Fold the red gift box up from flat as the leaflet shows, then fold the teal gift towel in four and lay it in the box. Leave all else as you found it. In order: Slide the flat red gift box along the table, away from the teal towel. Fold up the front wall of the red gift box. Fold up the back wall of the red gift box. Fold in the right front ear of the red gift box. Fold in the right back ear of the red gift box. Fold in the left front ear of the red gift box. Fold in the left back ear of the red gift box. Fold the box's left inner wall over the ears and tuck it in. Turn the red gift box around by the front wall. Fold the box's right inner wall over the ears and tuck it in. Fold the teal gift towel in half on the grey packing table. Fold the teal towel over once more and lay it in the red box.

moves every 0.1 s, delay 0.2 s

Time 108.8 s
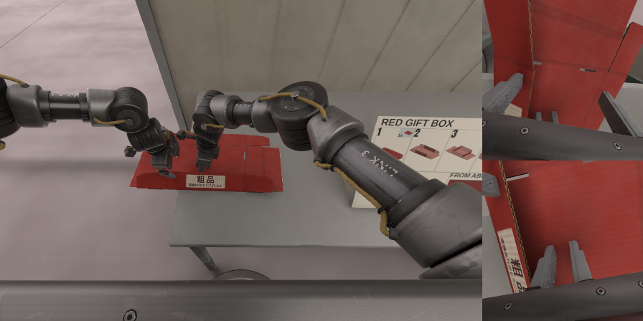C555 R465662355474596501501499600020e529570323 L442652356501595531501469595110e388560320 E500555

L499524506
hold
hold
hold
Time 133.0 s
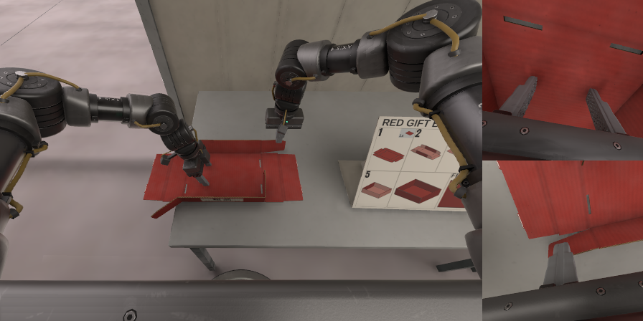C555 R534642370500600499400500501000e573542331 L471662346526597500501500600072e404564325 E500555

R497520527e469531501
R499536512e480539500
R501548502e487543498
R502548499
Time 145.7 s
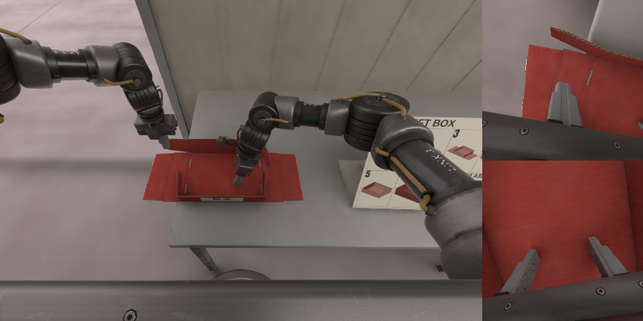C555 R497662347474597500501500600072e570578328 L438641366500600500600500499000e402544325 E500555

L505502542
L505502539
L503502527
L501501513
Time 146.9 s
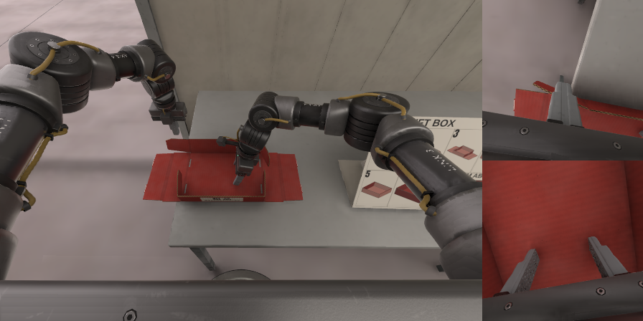C555 R497662347474597500501500600072e570578328 L440652384500600500600500499000e423557330 E500555

L488514480
L487502471e457487492
L492500466
L499500464
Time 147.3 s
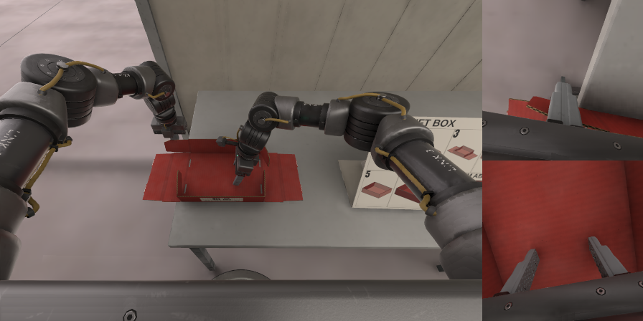C555 R497662347474597500501500600072e570578328 L437661377500600500600500499000e415560329 E500555

L507500465
L514501467
L520501470
L526501476
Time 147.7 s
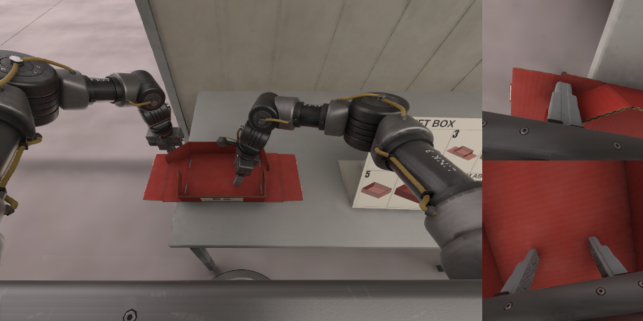C555 R497662347474597500501500600072e570578328 L438661364500600501600500499000e404557326 E500555

L531501482
L535501490
L536501496
L535501504
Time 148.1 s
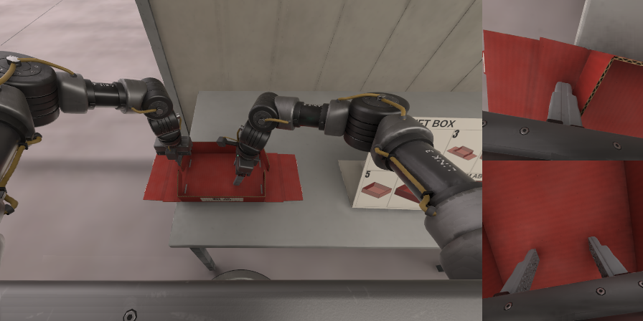C555 R497662347474597500501500600072e570578328 L449661356500600500600500499000e407558327 E500555

L533501510
L529501515
L522500515
L503500504
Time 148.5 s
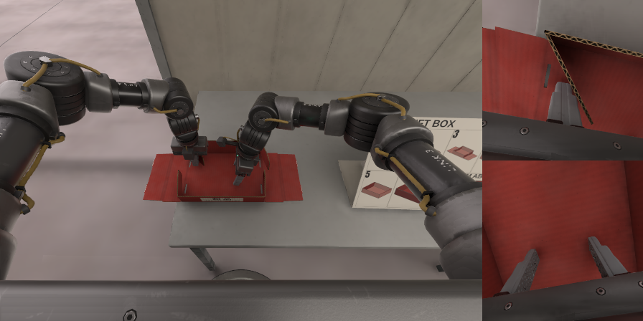C555 R497662347474597500501500600072e570578328 L462661359500600500600500499000e419560330 E500555

L483501491e480495496
L466501485e466493494
L459501489
L458500499
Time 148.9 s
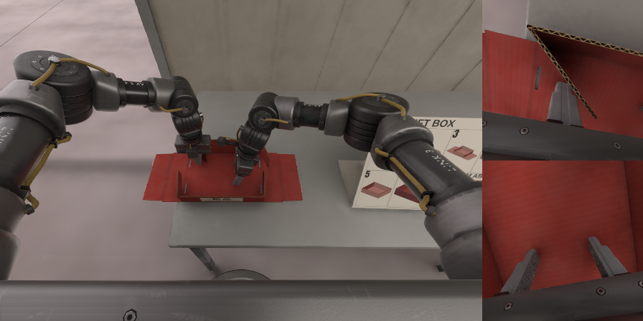C555 R497662347474597500501500600072e570578328 L458661357500600500600500499000e415559329 E500555

L459501508
L464501516
L471501520
L484501515
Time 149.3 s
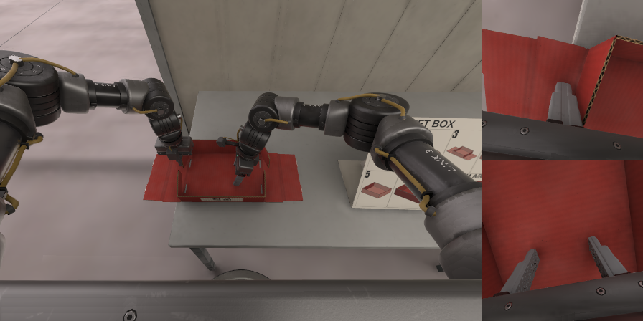C555 R497662347474597500501500600072e570578327 L443661359500600500600500499000e404558326 E500555

hold
L499501502
hold
hold
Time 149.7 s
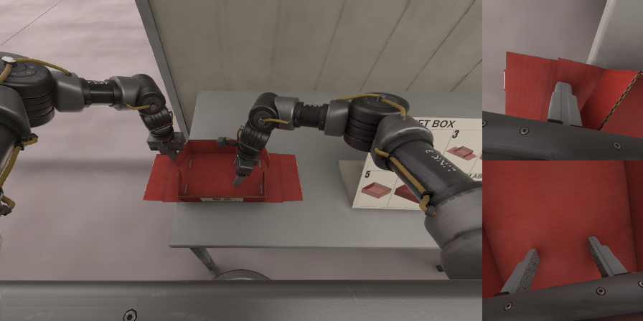C555 R497662347474597500501500600072e570578327 L439661362500600500600500499000e404558326 E500555

L488502495500500494513
L476503489500500488526
L465503485500500484500
L465503484500500484540
L466502485500500484500
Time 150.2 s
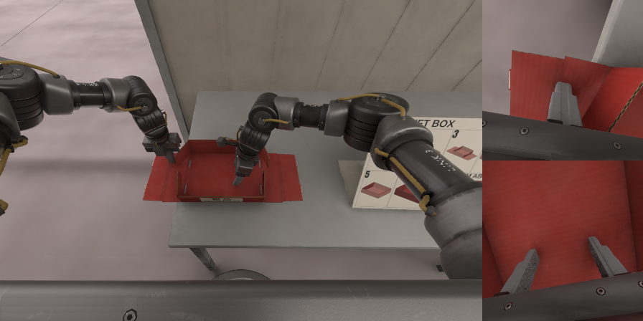C555 R497662347474596500501500600072e569578327 L433662359509600500600491499007e390559320 E500555

L468502485499500484524
L467503485499500484500
L466503485500500484513
L465502486500500484500
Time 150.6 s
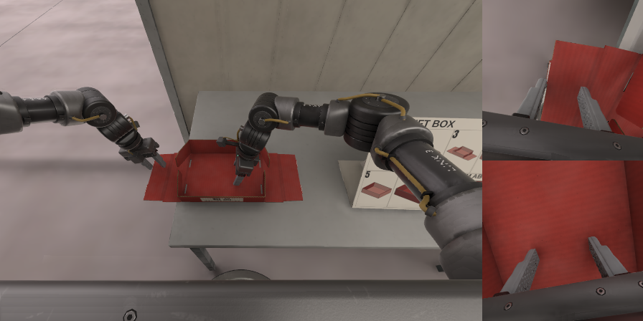C555 R497662347474597500501500600072e570578327 L421662353529596500596471499053e373561307 E500555

L468501486500500485500
L479501491500500490500
L491501496500500495500
hold
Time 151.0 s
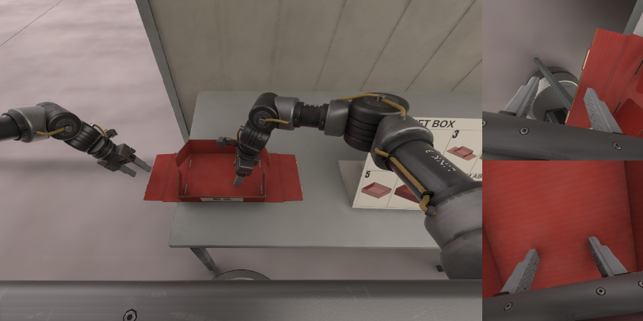C555 R497662347474597500501500600072e570578328 L408663348548588500588452499066e364564297 E500555

hold
hold
hold
L500514500
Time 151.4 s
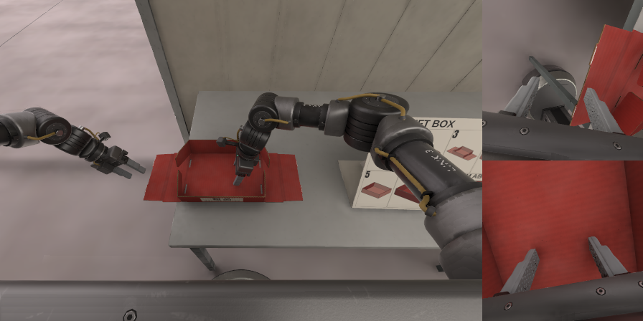C555 R497662347474597500501500600072e570578327 L407663347550586500586450499066e363564296 E500555

L501525499
L503530499
L506524501e508513506
L509515501e507506507
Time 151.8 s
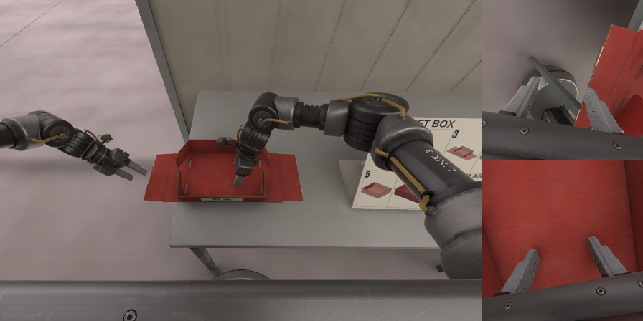C555 R497662347474597500501500600072e570578327 L407668347550587500587450499066e365568298 E500555

L511506500e504501505
L508495501e499496499
L504488500
L502482501
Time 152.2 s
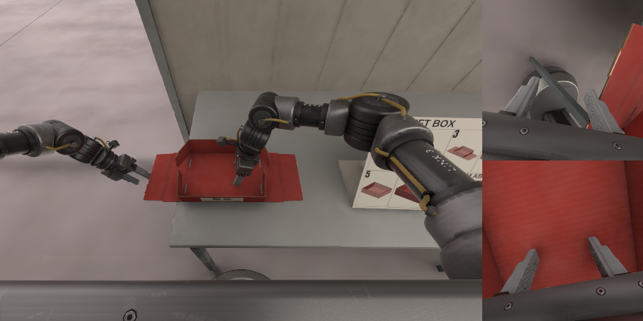C555 R497662347474597500501500600072e570578327 L411673347550587500587450499066e367569299 E500555

L504478501
L507475501
L511473501
L515471501
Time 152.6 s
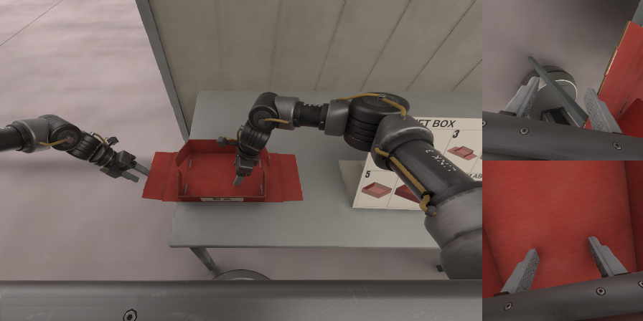C555 R497662347474597500501500600072e570578328 L412666347550587500587450499065e365565298 E500555

L520470501
L525470501
L527472501
L520482501
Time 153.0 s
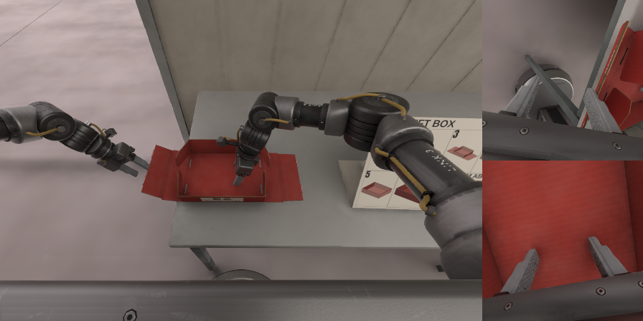C555 R497662347474597500501500600072e570578328 L416656347550587500587450499065e363560297 E500555

L510493501
hold
hold
hold
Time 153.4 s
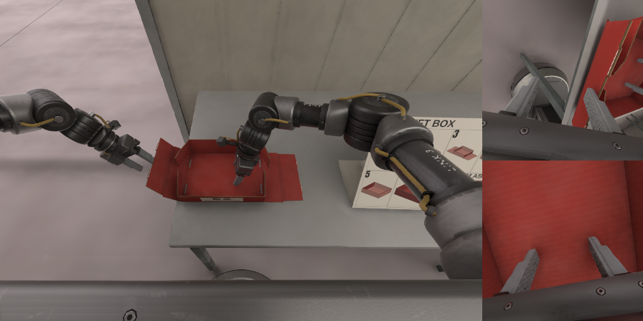C555 R497662347474597500501500600072e570578328 L423648346550587500587450499065e363557297 E500555

L514492501
L527484501
L538481501e510490514
L540486501
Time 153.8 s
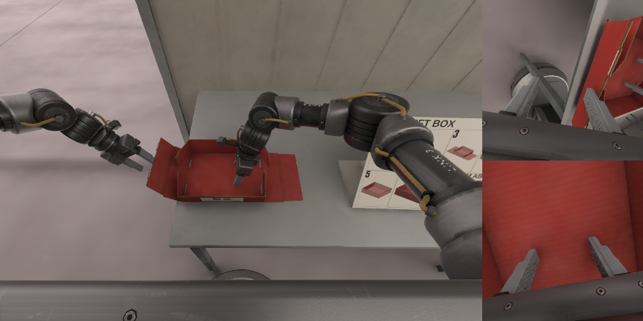C555 R497662347474597500501500600072e570578328 L426647346550586500586450499065e364556298 E500555

L539492501
L537497501
L533502501
L529506500
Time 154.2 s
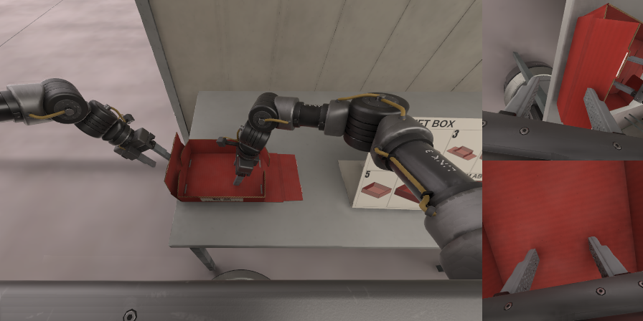C555 R497662347474597500501500600072e570578328 L440641347550587500587450499066e369555304 E500555

L523508500499500502500
L518508501499500503500
L511506501500501503500
hold
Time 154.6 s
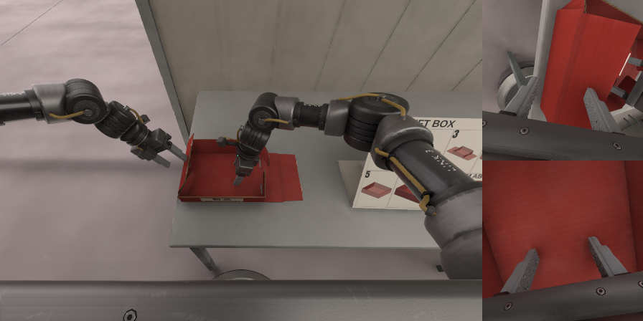C555 R497662347474597500501500600072e570578327 L449643346549587500587451500065e373556308 E500555

hold
hold
L497501501
L493501501
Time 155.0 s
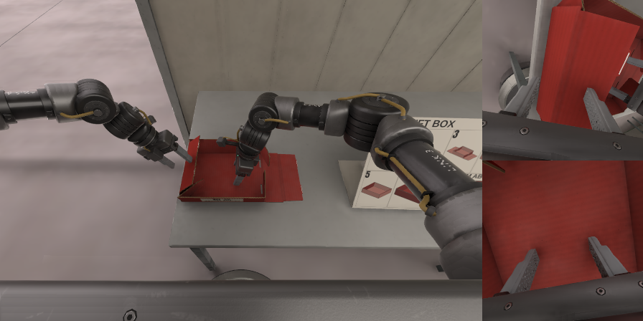C555 R497662347474597500501500600072e570578327 L452644346547588500588453499065e376556310 E500555

L492503501
L494506501
L498509500499500502500
L500509500499500503500
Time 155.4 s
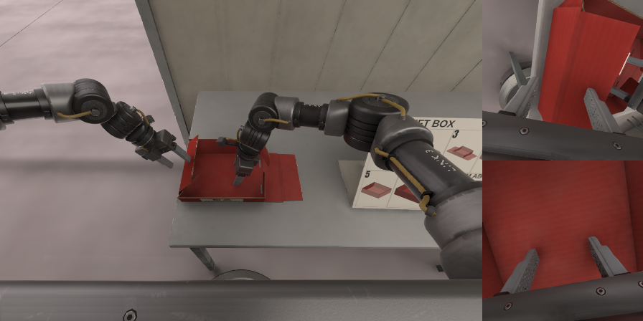C555 R497662347474597500501500600072e570578328 L450644347548588500588452499066e375557309 E500555

hold
L499506501
hold
hold
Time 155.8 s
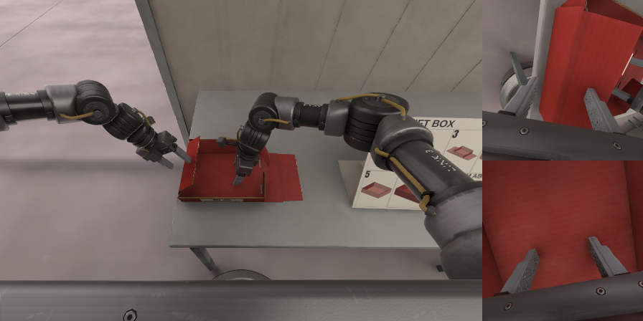C555 R497662347474597500501500600072e570578328 L451645347547588500588453499067e376557310 E500555

hold
hold
hold
hold
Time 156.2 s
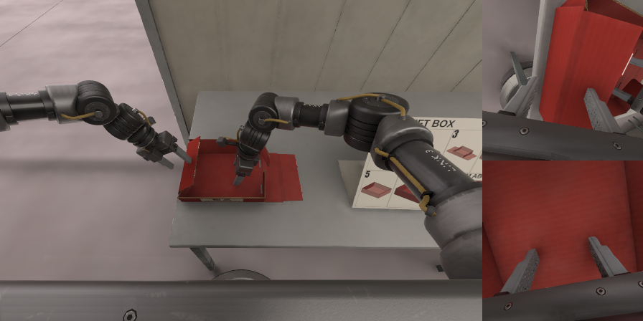C555 R497662347474597500501500600072e570578328 L451645347547588500588453499067e376557310 E500555

hold
hold
hold
hold
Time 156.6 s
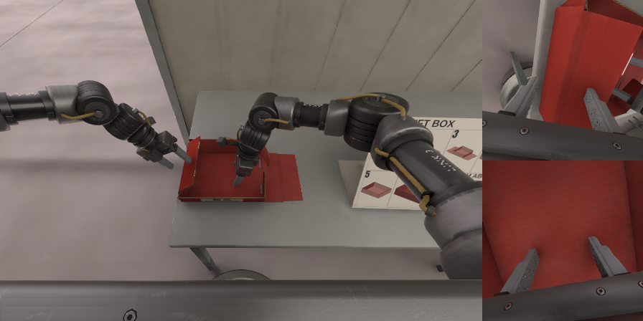C555 R497662347474597500501500600072e570578328 L451646347547588500588453499067e376557310 E500555

L497505501500499503500
L497507501
L498509501500500504500
L498510500499500504500
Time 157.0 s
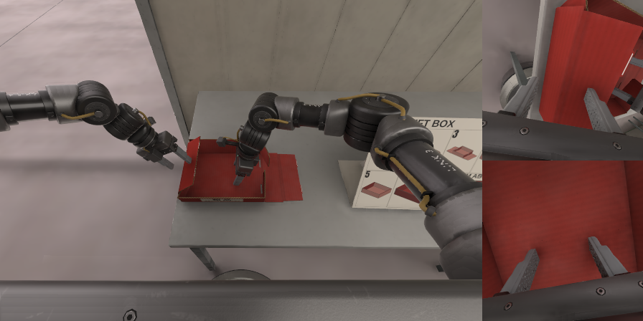C555 R497662347474597500501500600072e570578328 L451646347546589500589454499067e376557310 E500555

hold
hold
L497505501500500502500
hold
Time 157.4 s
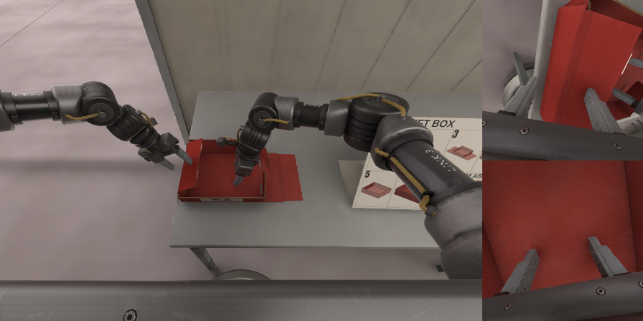C555 R497662347474597500501500600072e570578328 L451647347544590500590456499067e377558311 E500555

hold
L496507500499500503500
L496509500499500504500
L496511500500500505500
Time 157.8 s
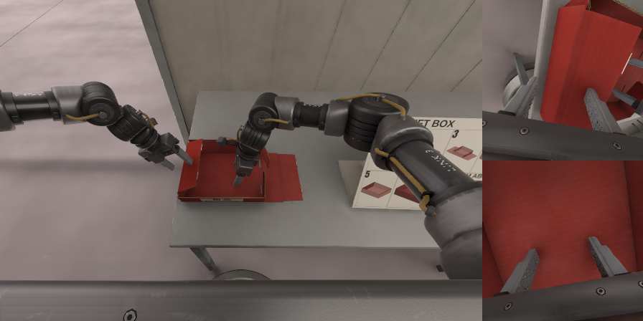C555 R497662347474597500501500600072e570578328 L451647347544590500590456499067e377558311 E500555

L497511501
hold
L497507501499500503500
hold
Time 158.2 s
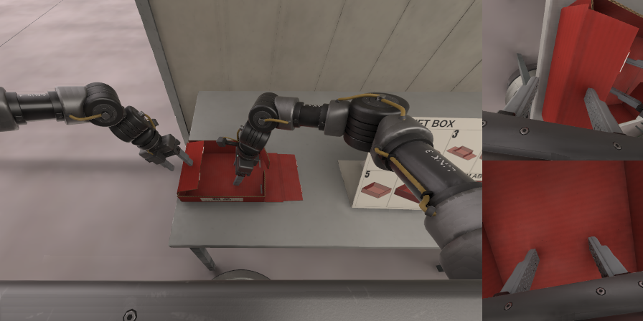C555 R497662347474597500501500600072e570578328 L451649347541591500591459499067e379558312 E500555

hold
hold
L497505501500500503492
L498504501500500505485
